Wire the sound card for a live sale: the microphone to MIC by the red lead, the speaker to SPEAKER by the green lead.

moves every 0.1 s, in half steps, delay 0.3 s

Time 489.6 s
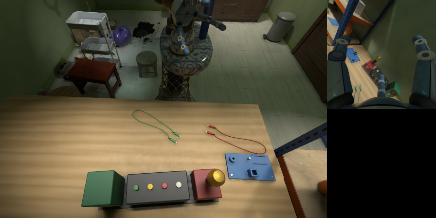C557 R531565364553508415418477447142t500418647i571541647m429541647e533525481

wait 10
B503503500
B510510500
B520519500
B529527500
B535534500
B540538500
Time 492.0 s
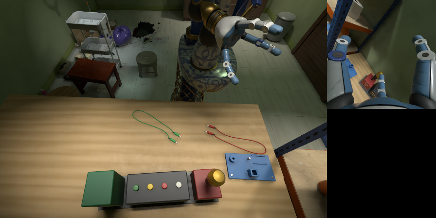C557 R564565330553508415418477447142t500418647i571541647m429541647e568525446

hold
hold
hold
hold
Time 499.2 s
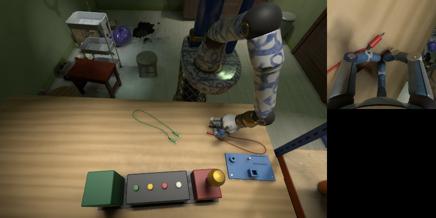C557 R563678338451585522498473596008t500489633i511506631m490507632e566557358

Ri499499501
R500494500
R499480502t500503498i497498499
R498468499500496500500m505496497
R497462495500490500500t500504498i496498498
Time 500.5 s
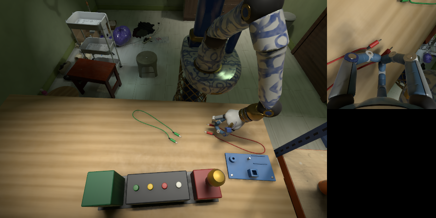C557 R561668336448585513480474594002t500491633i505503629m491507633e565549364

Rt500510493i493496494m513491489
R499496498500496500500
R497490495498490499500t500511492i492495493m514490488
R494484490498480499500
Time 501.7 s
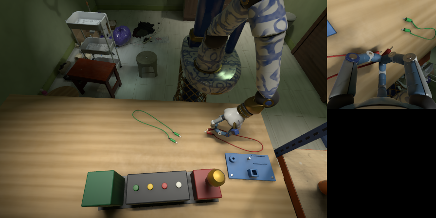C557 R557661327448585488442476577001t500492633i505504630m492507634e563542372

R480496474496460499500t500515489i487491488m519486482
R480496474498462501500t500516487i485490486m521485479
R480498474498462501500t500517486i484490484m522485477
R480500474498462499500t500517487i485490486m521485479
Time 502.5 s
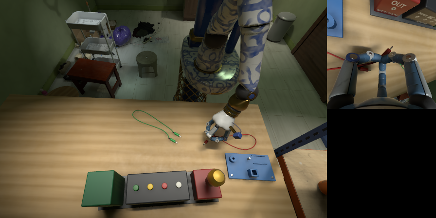C557 R549661314464584460408476532000t500492634i504504630m492507634e557538378

R478504480498462501500e458504504
R478506482499462502500e452508502
R478508480499462502500
R480510480498462501500
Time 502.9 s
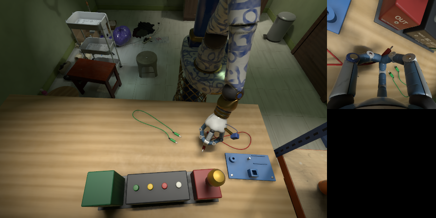C557 R545662310475584452403476508000t500492634i504504630m492507635e553538378

R480512480497462503500
R481516478495464503500
R484518475493464502500
R487518478494470500500
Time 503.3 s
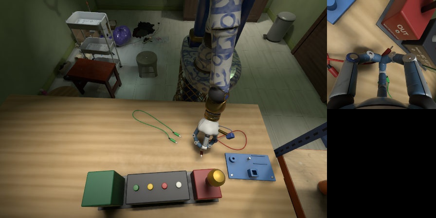C557 R541664306488583446405474480000t500492634i504504630m492507635e542540378

R490514481494478500500
R495508486494486498500
Rt500516487i485490486m520485479
Rt500514489i487491489m518486482
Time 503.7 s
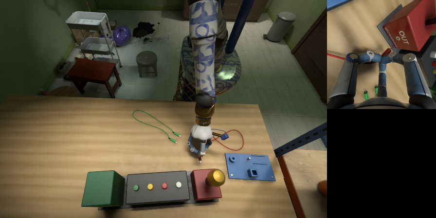C557 R538668301501581441414471458000t500492634i504504630m492507635e525548378

hold
hold
R503500490502502501500
R505502481502504501500
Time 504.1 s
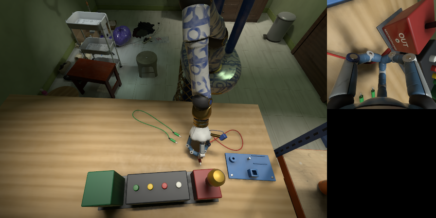C557 R538668300503580440415471456000t500492634i504504630m492507635e523549378

R504502476502504501500
R504500478502504501500
R504498478
R503498480
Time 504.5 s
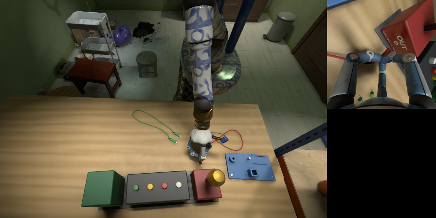C557 R539669296502581441414471457000t500492634i504504630m492507635e526550375

R501498482
R501500480t500516487i485491486m520486479
R502500478t500518485i484490483m522485476
R502498476t500519484i482489482m524484474
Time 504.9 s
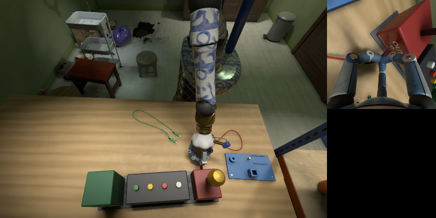C557 R539668292501581442414471458000t500492634i504503630m492507635e529550373

R502502478
R502500486
R502500494
R501500504
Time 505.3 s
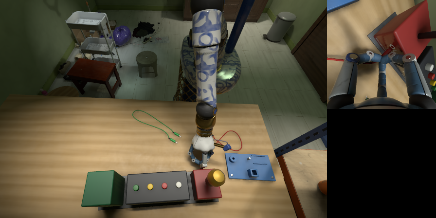C557 R539668291501582442414472458000t500492634i504503630m492507635e530551371

R500500506
Rt500518485i483489483m523484476
Rt500519484i483489482m523484475
Rt500519483i482488481m524483473
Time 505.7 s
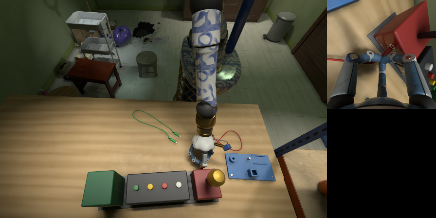C557 R539668291501581441414471458000t500492634i504504631m492507635e530550372

Rm524483474
R501500502t500512488i488492487m517487481
R500500500t500499495i501499497m503495492
Rt500490499i511505501m493501497
R501500502t500489500i512506503m491503499
R502500507t500489501m490504500
R500500506t500495501m495502501
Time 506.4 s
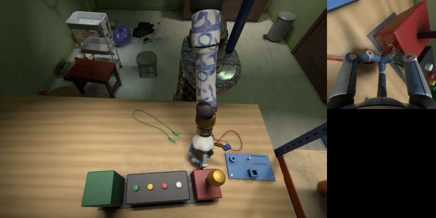C557 R539668290501581442414471458004t500489631i507504629m491506632e530551372

R498498508t500499500m499501501
R499494510t500502500
R500486516m501500500
R499478520500502500500
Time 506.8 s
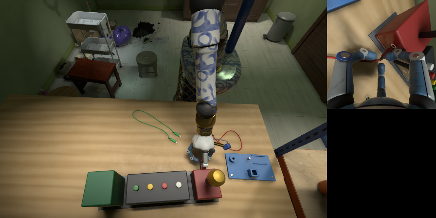C557 R539669292501581442414471458023t500479633i516509632m482510632e529550372

R500474523501506498500
R504474524499510498500
R509480521495518495500
R511486520496528493500
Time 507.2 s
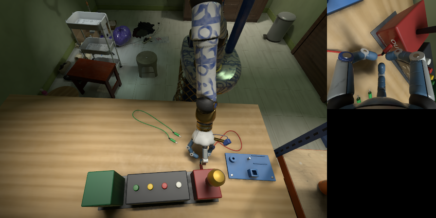C557 R539665295500581441413471460022t500481633i516509632m483510633e530547375

R512490518494532490500
R514494516494534492500
R513494514494534492500
R515496512494534492500
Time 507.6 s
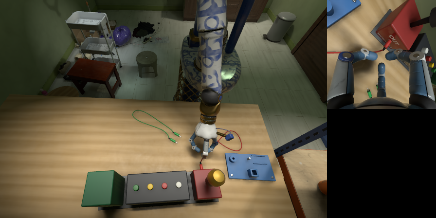C557 R541661300494579440407474475022t500481633i516509632m483510633e533543379

R515496514495534495500e521498491
R515496514495534495500
R517498515495534495500
R517500515497534497500
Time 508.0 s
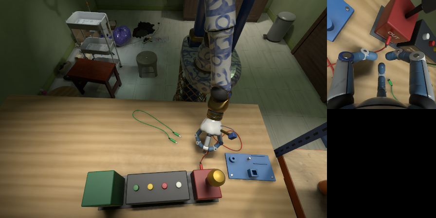C557 R544659303482577439402480505022t500481633i516509632m483510633e538541378

R517500515499536498500
R517500515499536496500
R517500515501534496500
R519502515501534496500
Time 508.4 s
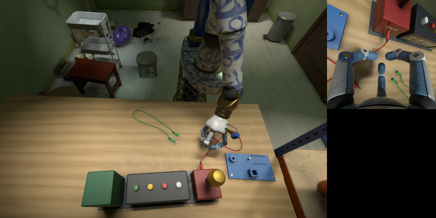C557 R547659307469576443406484531022t500481633i516509632m483510633e544541376

R519502515503534497500
R517502515503532497500
R512500511503524497500
R508500508502516499500
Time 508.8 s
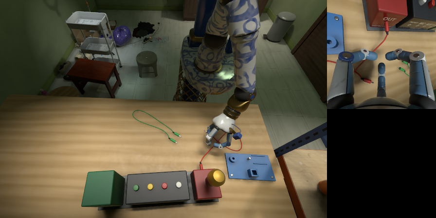C557 R550659310459577451415487551022t500481633i516509632m483510633e548542374

hold
R502500501
hold
hold
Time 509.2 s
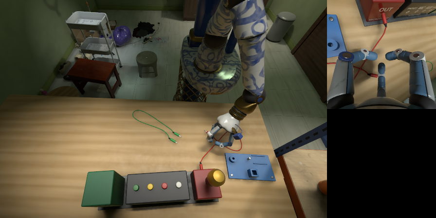C557 R552660313453579460424487564022t500481633i516509632m483510633e552543371

R505500503501506498500
R510500509501514498500
R513500514501524498500
R516502517501532498500
R516506517503534497500
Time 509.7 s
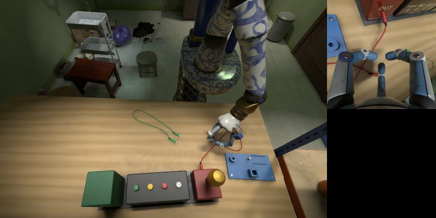C557 R553660314452579463428488568022t500481633i516509632m483510633e552543371

R516510517503536497500
R514512516505536497500
R514512516505536495500
R513512514505536495500
